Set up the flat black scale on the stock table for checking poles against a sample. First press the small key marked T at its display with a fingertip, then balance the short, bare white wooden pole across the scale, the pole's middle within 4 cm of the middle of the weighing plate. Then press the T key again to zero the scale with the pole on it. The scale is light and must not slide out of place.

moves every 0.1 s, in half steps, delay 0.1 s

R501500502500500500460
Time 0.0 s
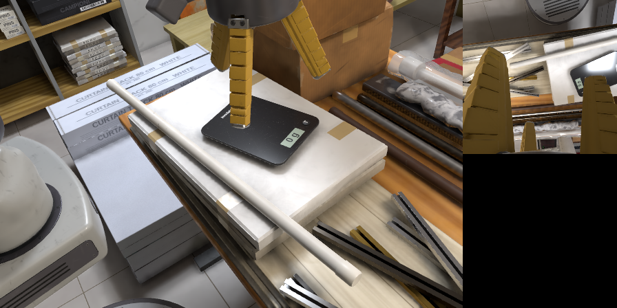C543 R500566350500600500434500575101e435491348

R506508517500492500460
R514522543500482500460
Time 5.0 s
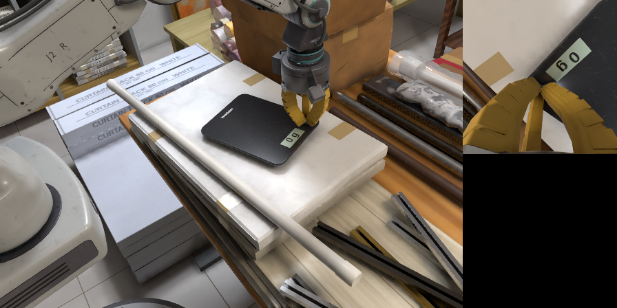C543 R521634417500600500406500466001e471540388

R500502500
R500482500
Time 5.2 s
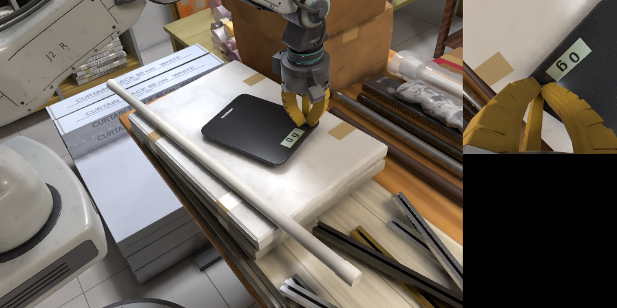C543 R521634417500600500406500466001e471540388

R500462500
R500466500
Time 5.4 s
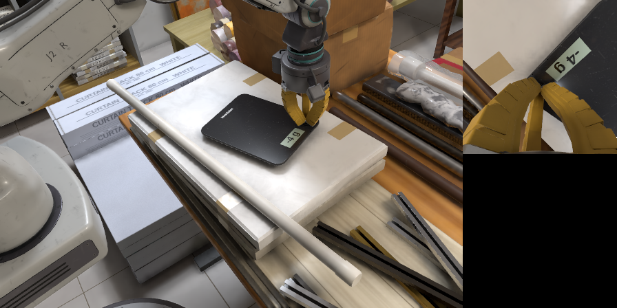C543 R521630417500600500406500466001e470537387

hold
R499498498
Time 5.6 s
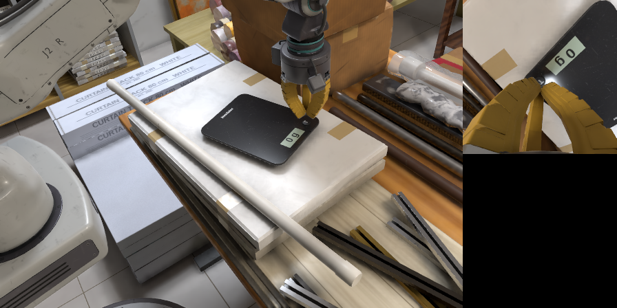C543 R521629417500600500406500466001e470536387

hold
R495498499500500500540
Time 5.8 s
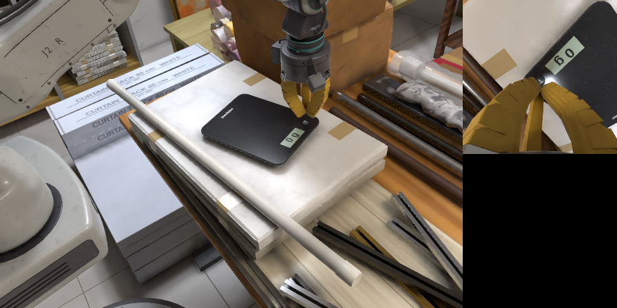C543 R521628417500600500406500466001e470536387

R471486494500494500540
R443474487500490500540
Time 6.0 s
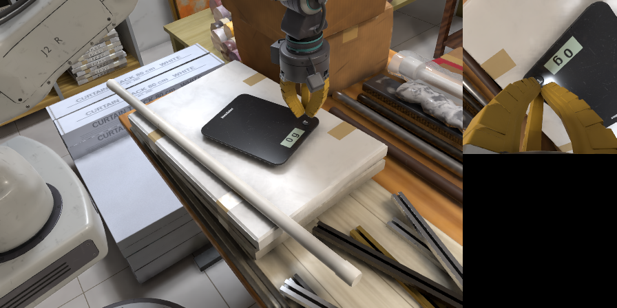C543 R518628417500600500407500464001e469533387

R419472481500486500540
R403480479500484500540
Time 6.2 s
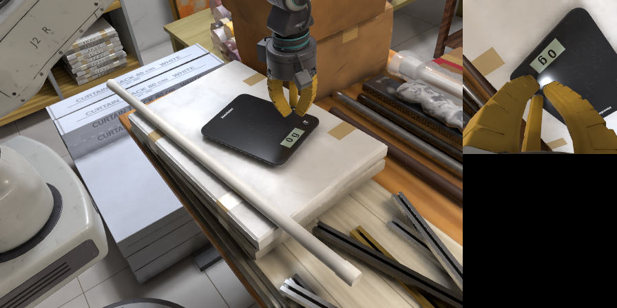C543 R509624415500600500409500459017e464525386

R399486479500484500539
R398492477498482501500
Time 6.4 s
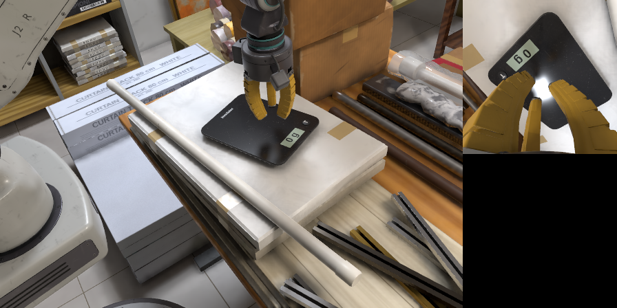C543 R498623413501600501411501454034e458517385

R396500478499482503500
R398506477498484501500
